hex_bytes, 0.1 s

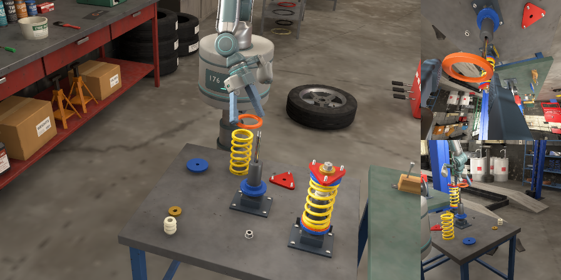R 179 613 1162, 45 76 -47, 83 -15 54, 85. Base. Camera 972, 2 53 85, 100 -3 0

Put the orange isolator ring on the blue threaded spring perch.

7E88578A180981580929E800800800
